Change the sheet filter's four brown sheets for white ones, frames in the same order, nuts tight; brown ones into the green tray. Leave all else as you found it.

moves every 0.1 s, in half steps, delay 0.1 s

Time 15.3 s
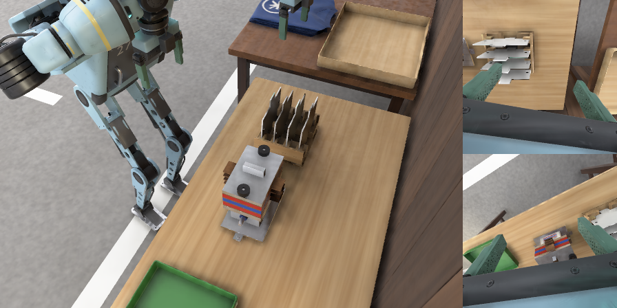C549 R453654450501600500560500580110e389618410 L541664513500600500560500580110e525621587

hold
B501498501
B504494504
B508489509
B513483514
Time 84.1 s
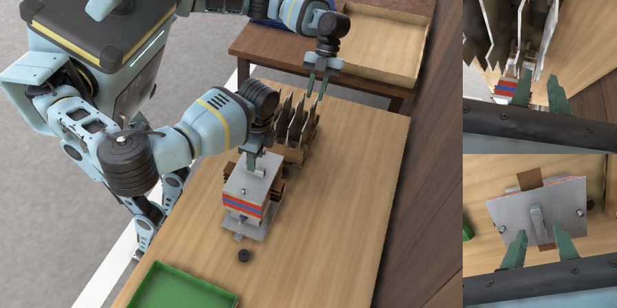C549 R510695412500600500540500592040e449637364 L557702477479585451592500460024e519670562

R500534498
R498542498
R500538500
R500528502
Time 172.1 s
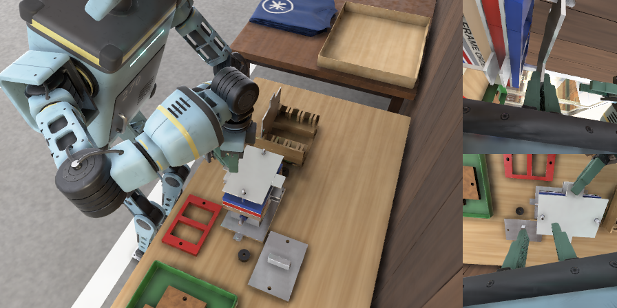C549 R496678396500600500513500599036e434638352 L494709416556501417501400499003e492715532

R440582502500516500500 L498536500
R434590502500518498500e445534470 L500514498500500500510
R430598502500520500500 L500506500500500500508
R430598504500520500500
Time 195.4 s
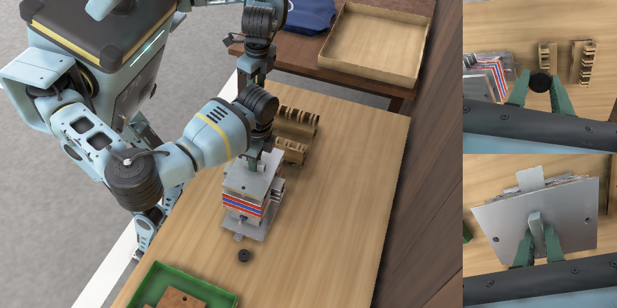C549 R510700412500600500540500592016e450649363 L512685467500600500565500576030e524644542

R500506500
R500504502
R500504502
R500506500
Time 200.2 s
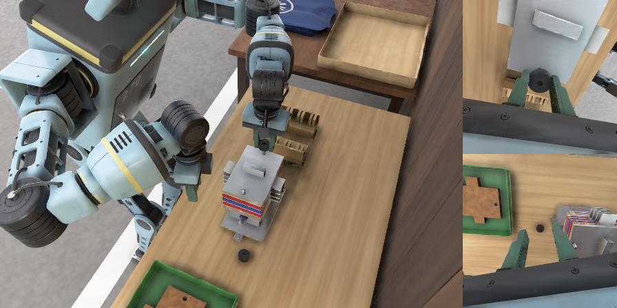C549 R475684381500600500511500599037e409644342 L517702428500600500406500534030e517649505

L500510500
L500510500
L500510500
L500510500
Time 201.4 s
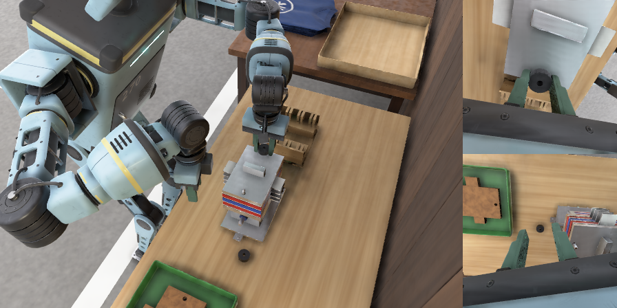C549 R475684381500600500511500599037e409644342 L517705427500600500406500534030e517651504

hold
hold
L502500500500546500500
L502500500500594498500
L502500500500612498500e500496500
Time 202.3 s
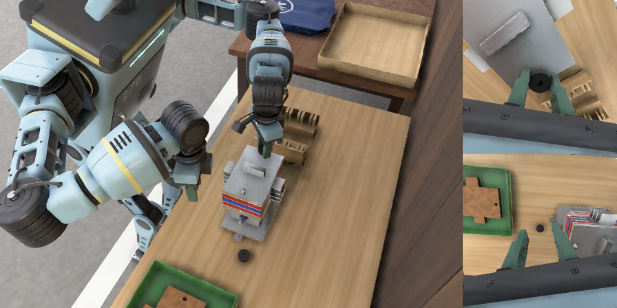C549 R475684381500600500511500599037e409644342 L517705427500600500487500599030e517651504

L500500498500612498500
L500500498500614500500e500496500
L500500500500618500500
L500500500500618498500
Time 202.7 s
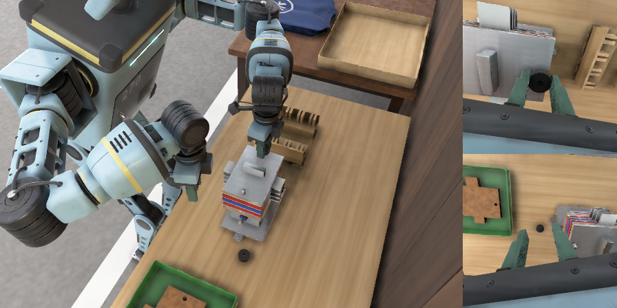C549 R475684381500600500511500599037e409644342 L517705427500600500566500575030e517651504

L500500500500618498500e500498498
L498500500502618498500
L498500500502618498500
L498500500500620498500e500496500
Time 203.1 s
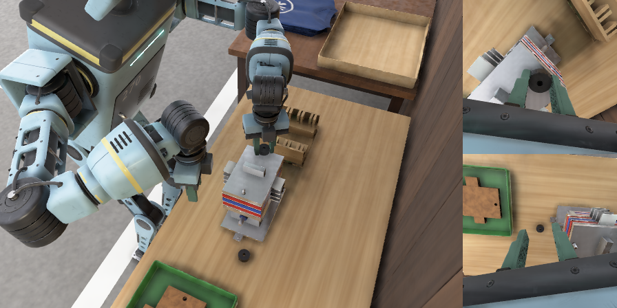C549 R475684381500600500511500599037e409644342 L516705427500600500600500496030e517651504

L498500500500620498500
L498500500500618498500
L498500500500618498500e500498500
L500500502500618498500
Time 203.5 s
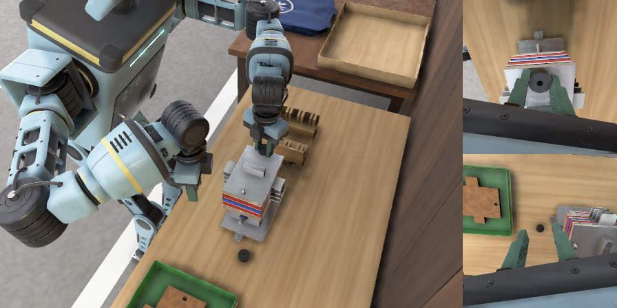C549 R475684381500600500511500599037e409644342 L516705427500600500559500419030e517651504

L500500502500616498500
L500500502500614498500e502498502
L500500502500614500500
L500500502500612500500
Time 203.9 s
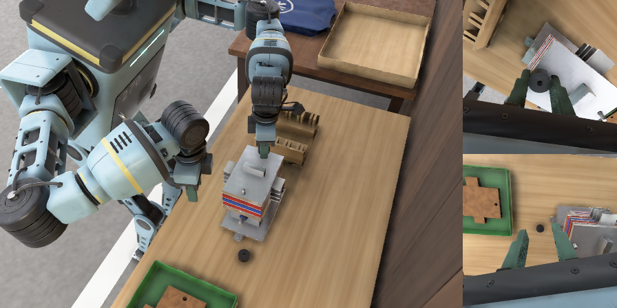C549 R475684381500600500511500599037e409644342 L516705427500600500476500403030e517651504

L500500502500612500500e500496500
L500500502502614500500
L500500502502614498500
L502500502500598498500
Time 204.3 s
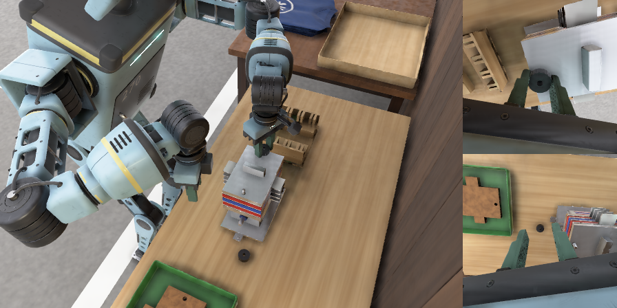C549 R475684381500600500511500599037e409644342 L516705427500600500411500454030e517651505

L500500502500556500500
hold
hold
L500500500502452500511e498492498
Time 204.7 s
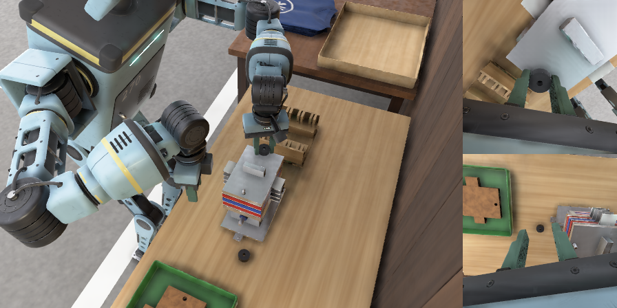C549 R475684381500600500511500599037e409644342 L516705427500600499401500488030e517651505

L500498500502406500500
L500498500500388500500
L500500500498386500500e502498502
L500500500500388500500
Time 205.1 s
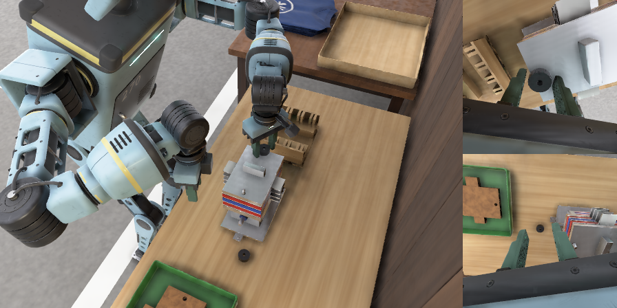C549 R475684381500600500511500599037e409644342 L516705427500600500438500422041e517650505

L500500500500388500500
L500500498500386500500e500500502
L500500500500386500500
L500498500500388500500
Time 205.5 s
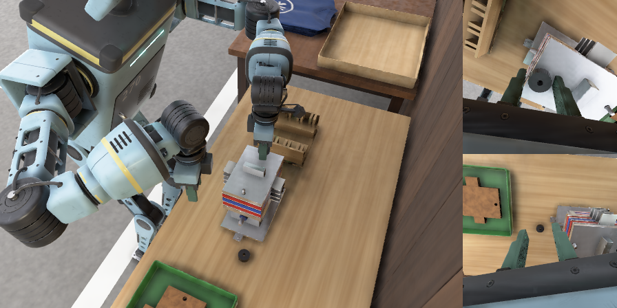C549 R475684381500600500511500599037e409644342 L516705427500600500507500400041e517650504

L500500500498388500500e500498500
L500502500498386500500
L500500500500386502500
L500500500500388502500e500500500
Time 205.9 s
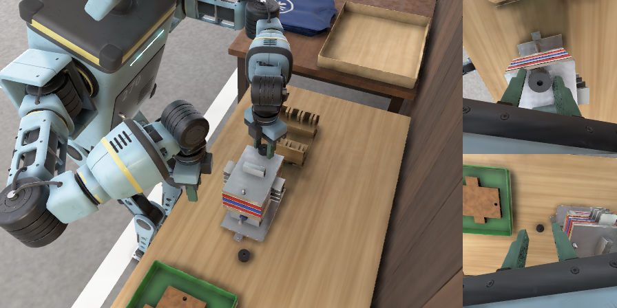C549 R475683381500600500511500599037e409644342 L516705427500600500580499440041e517651504

L500500500500388500500
L500500500500388500500
L500500500500388500500e500498500
L500500500500386500500
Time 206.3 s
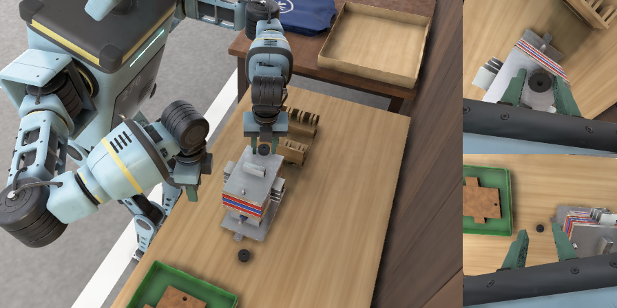C549 R475684381500600500511500599037e409644342 L516705427500600500598500520041e517651504

L500500500498386500500
L500500500498388500500e500498500
L500500502500388502500
L500500500500386502500
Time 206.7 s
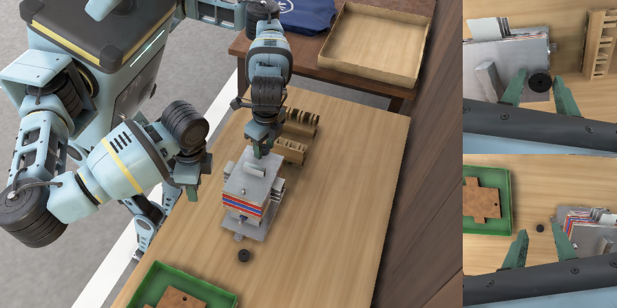C549 R475683381500600500511500599037e409644342 L517705427501600500550500587041e517651504

L500502500500386500500e500500500
L500500500500388500500
L500498500498388500500
L500500500498386500500e502500502
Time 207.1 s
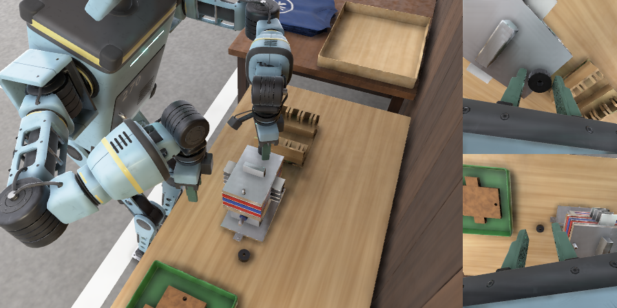C549 R475684381500600500511500599037e409644342 L516705427500600500467500594041e517651504

L500500500500388500500
L500500500500390500483
L500500500500454500500
L500500500500546500500e500494502
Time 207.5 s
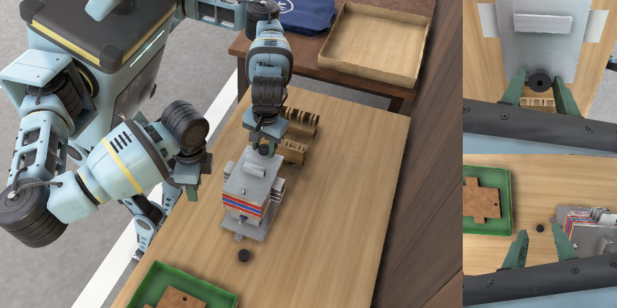C549 R475684381500600500511500599037e409644342 L516705427500600500410500544032e517652504

L500500500500600500500
L500500500500612500500
L500500500500612500491e502498500
L500500500500614500500
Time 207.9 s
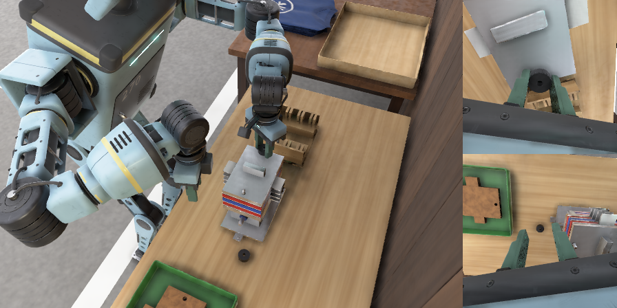C549 R475684381500600500511500599037e409644342 L516705427500600500460500592031e517651504

L500500500500614500500
L500500500500612500500e500496502
L500500500502612498500
L500500500502614498500
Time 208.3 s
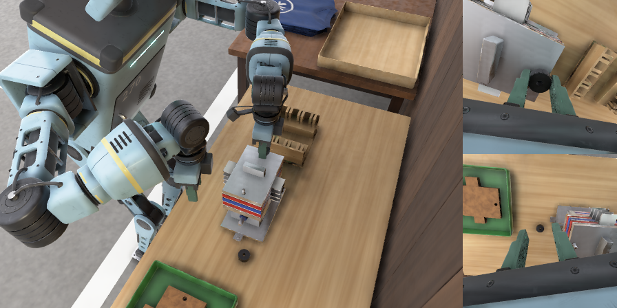C549 R475683381500600500511500599037e409644342 L516705427500600500542500591031e517651504

L500500500500614500500
L500500500500614500500e500496500
L500500500502612498500
L500500500500612498500
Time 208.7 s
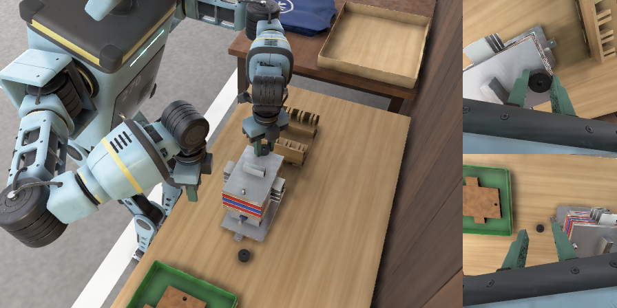C549 R475683381500600500511500599037e409644342 L516705427500600500596500527031e517651504

L500500500500614498500
L500500500500614498500e500494500
L500500500500614498500
L500500500500614498500
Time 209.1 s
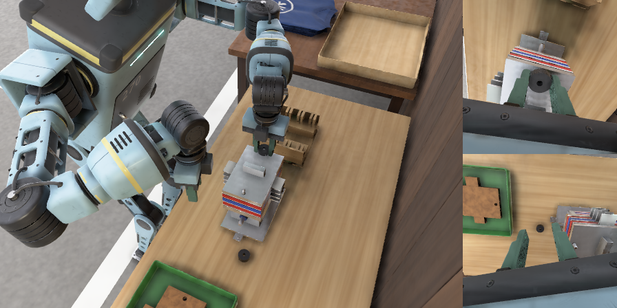C549 R475684381500600500511500599037e409644342 L516705427499600500584500446031e517651504

L500500500500612498500
L500500500500612498500e500494500
L500500500500614498500
L500500500500614498500
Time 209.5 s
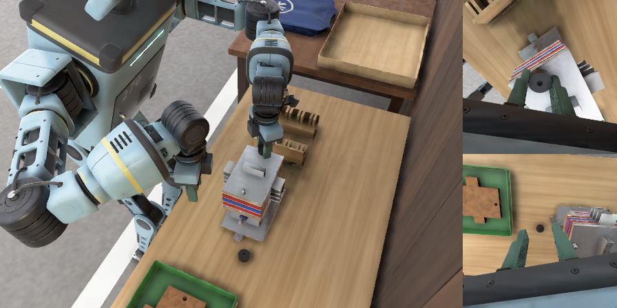C549 R475684381500600500511500599037e409644342 L516705427500600500514500401031e517650504

L500500500500614500500
L500500500500612500500e502496502
L500500500500612500500
L500500500500614500500
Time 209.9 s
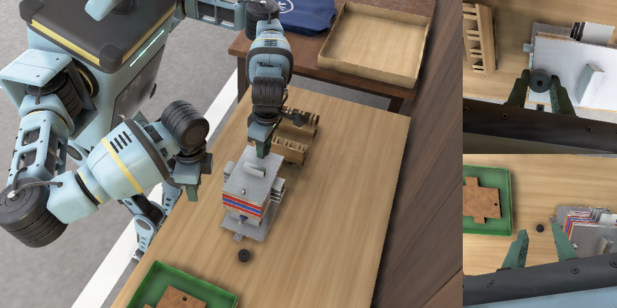C549 R475684381500600500511500599037e409644342 L517705427500600500435500424031e517650504

L500500500500614500500e500498502
L500500500500592500500
L500500500500546500500
L500500500500512500500
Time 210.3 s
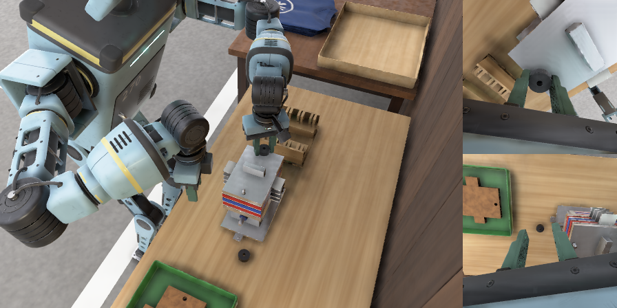C549 R475684381500600500511500599037e409644342 L516705427500600500401500487031e517650504

hold
hold
L500498500500454500510
L500498500500406500500e500496500
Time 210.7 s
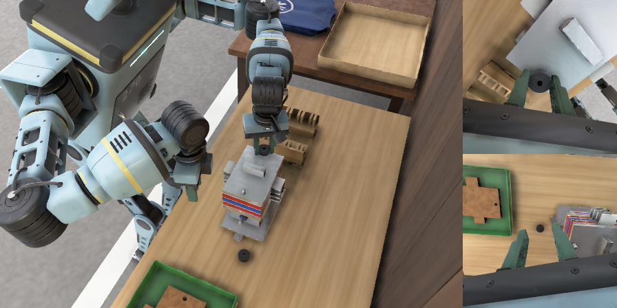C549 R475684381500600500511500599037e409644342 L516705427500600500401500484031e517651504

L500498500500388500500
L500498500500386500500
L500500500500386500500e500498500
L500500500500388500500
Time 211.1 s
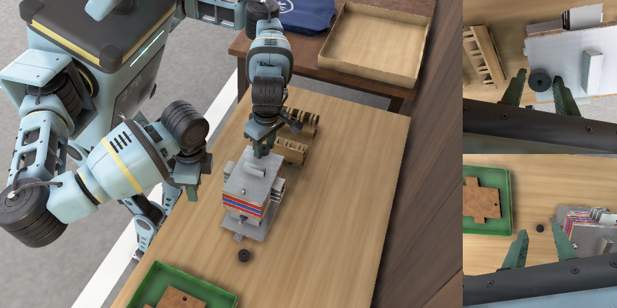C549 R475684381500600500511500599037e409644342 L516705427500600500446500416041e517650504

L500500500500388500500
L500500500500386500500e500500502
L500500500500386500500
L500500500500388500500
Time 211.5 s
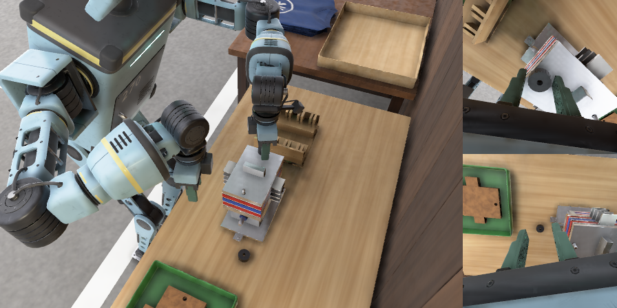C549 R475683381500600500511500599037e409644342 L517705427500600500528500404041e517650504

L500500500500388500500e500498502
L500500502500386500500
L500500500498386500500
L500502500498386500500e502500500
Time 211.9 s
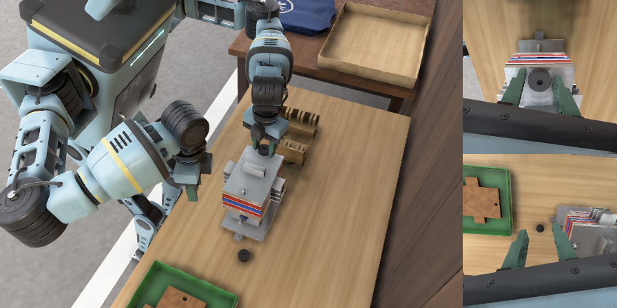C549 R475684381500600500511500599037e409644342 L516705427500600500591500458041e517651504

L500500500500388500500
L500498500500388502500
L500498500500386502500e500498502
L500502502500386500500
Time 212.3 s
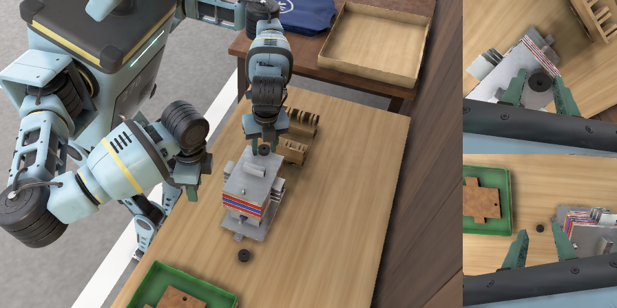C549 R475684381500600500511500599037e409644342 L516705427500600500592500540041e517651504

L500500500500388500500
L500500500500388500500e500500500
L500500500500386500500
L500500500498386500500
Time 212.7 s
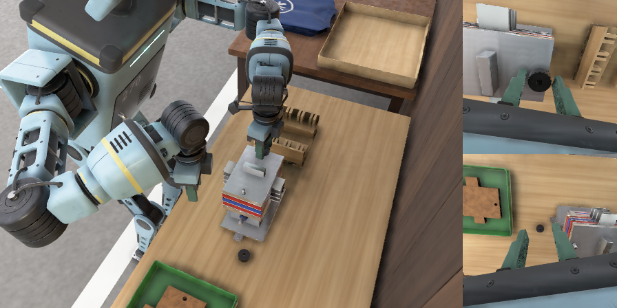C549 R475684381500600500511500599037e409644342 L517705427500600500530499595041e517651504

L500500500498388500500e500498500
L500500500500388500500
L500500500500386500500
L500502500498386502500e502500502
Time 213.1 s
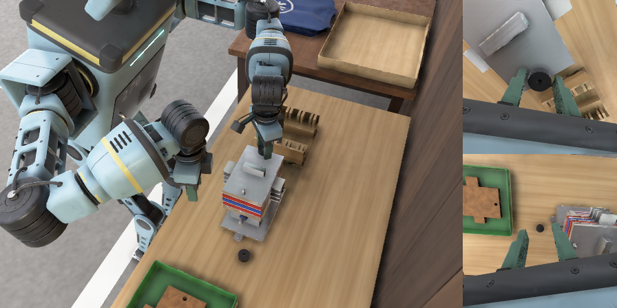C549 R475683381500600500511500599037e409644342 L516705427500600500448500585041e517651504

L500500500498390500483
L500498500500456500500
L498500500500546500500
L500500500500598500500
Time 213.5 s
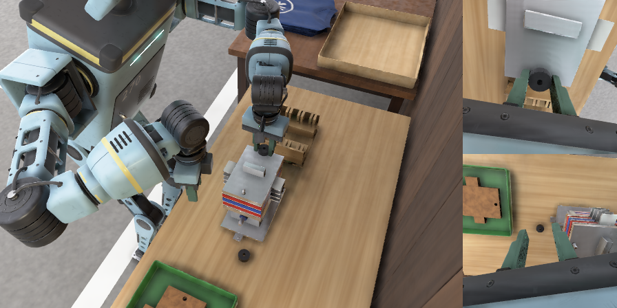C549 R475684381500600500511500599037e409644342 L517705427500600500419500559031e517651505

L500500500502612500500e500496500
L500500500500614500500
L500500500500614500490
L500500500502612500500e498496500
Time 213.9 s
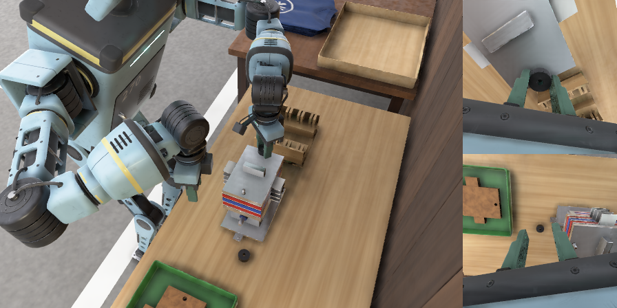C549 R475684381500600500511500599037e409644342 L517705427500600500480500598031e517651505

L498500500502612498500
L500500500500614498500
L500500502502614500500e500498500
L500500502502614500500
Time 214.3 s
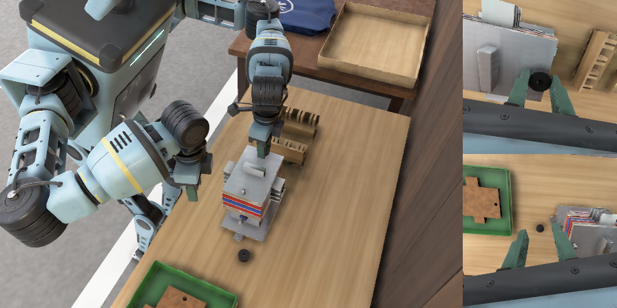C549 R475684381500600500511500599037e409644342 L517705427500600500561500579031e517651505

L500500502502612498500
L500500502502612498500e499496496
L500500502500614498500
L500500502500614498500
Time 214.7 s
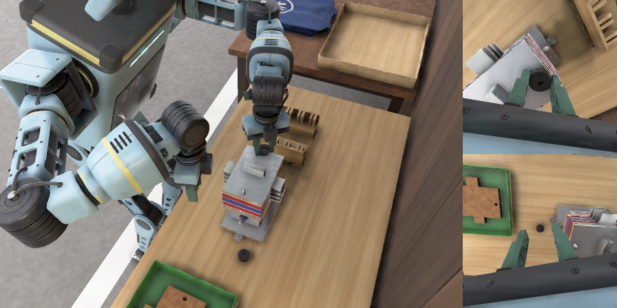C549 R475684381500600500511500599037e409644342 L516705427499600500600501507031e517651505

L500500502500614498500e500496500
L500500502500614498500
L500500502500612498500
L500500502501612496500
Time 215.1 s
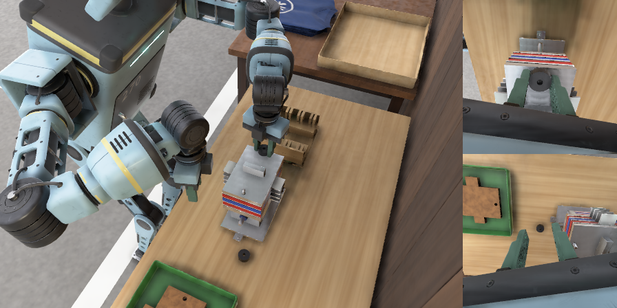C549 R475684381500600500511500599037e409644342 L516705427499600500571501429031e517651504

L502500500501614496500e500494500
L502500500500614498500
L502500500500612498500
L500500500500612500500e500498502
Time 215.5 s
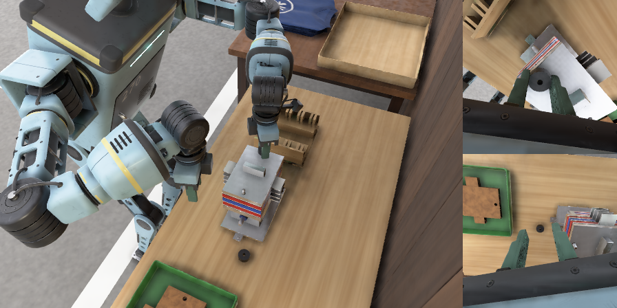C549 R475684381500600500511500599037e409644342 L516705427500600500493500400031e517651504

L500500500500614500500
L500500500500614500500
L500500500500614500500e500498500
L500500500500612500500
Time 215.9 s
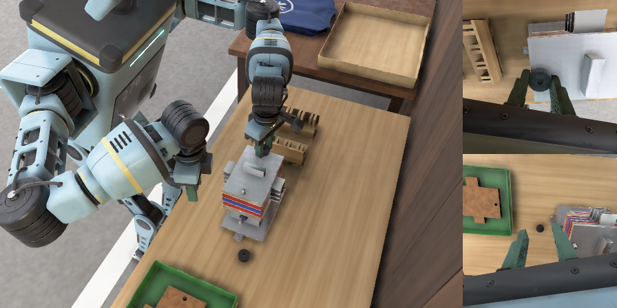C549 R475684381500600500511500599037e409644342 L516705427500600500420500439031e517650504

L500500500500592500500
L500500500500548500500
hold
hold
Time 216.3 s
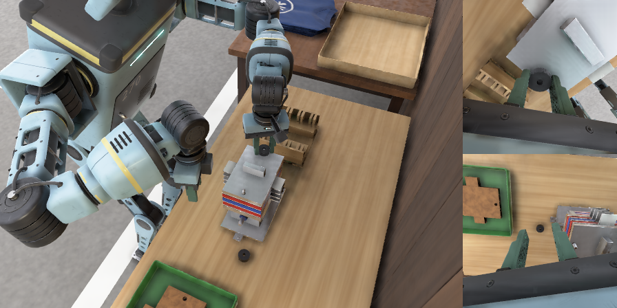C549 R475684381500600500511500599037e409644342 L516705427500600500401500488031e517651504

L500500500500452500510e500494500
L500498500500406500500
L500498500500388500500
L500500500500388500500e500498500
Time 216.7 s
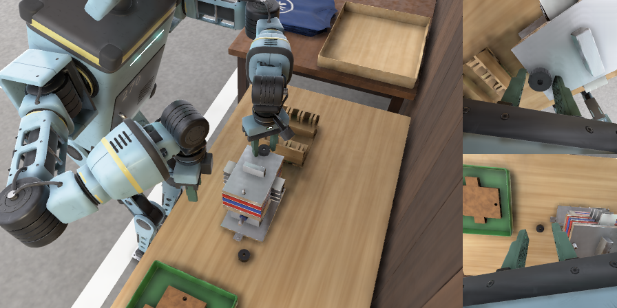C549 R475684381500600500511500599037e409644342 L516705427500600500416500446041e517650504

L500500500500386500500
L500500498498386500500
L500500500500388500500e500500500
L500500500500388500500
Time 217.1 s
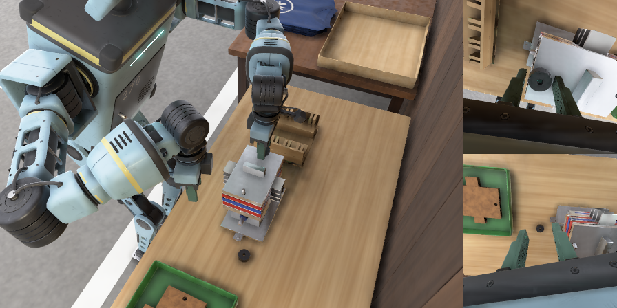C549 R475684381500600500511500599037e409644342 L516705427500600500486500401041e517650504

L500500500500386500500
L500500500500386500500e500498500
L500500500500388500500
L500500500500388500500
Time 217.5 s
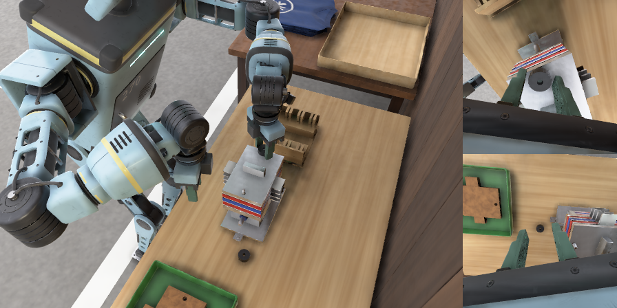C549 R475684381500600500511500599037e409644342 L517705427500600500573500431041e517650504

L500500500500386500500e500498500
L500500500498386500500
L500500500498388500500
L500500500500388502500e500498502
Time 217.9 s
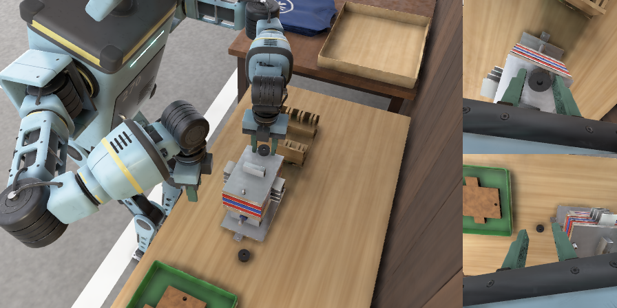C549 R475684381500600500511500599037e409644342 L516705427501600500600499509041e517651504

L500500500500386502500
L500498500500386500500
L500500500500388500500
L500500500500388500500e500498500
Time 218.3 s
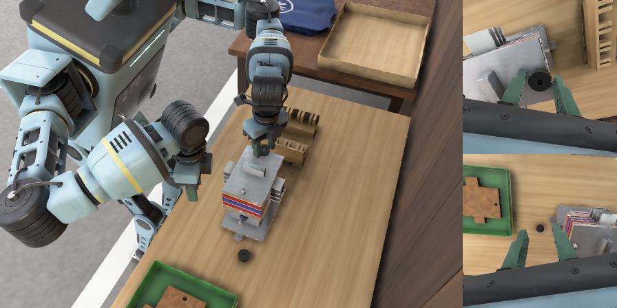C549 R475684381500600500511500599037e409644342 L516705427500600500566500575041e517651504

L500502500498386500500
L500500500498386500500
L500500500500386502500e500498502
L500500500500388502500
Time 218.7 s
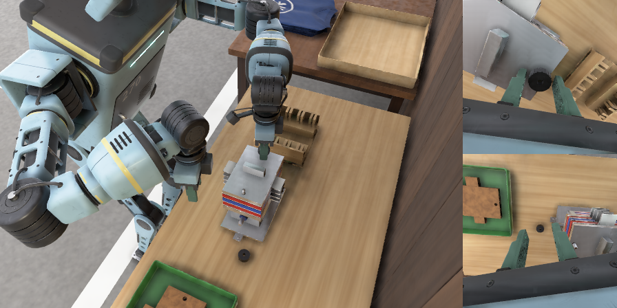C549 R475684381500600500511500599037e409644342 L516705427500600500487500599041e517651504

L500500500500388500500
L500500500500386500500e500500500
L500500500500390500483
L500500500500456500500
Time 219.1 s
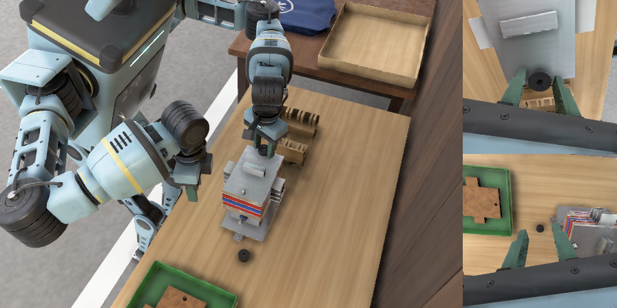C549 R475684381500600500511500599037e409644342 L517705427500600500417500556041e517651504

L500500500500546500500
L500500500500598500500e500496502
L500500500500612500500
L500500500500612500500
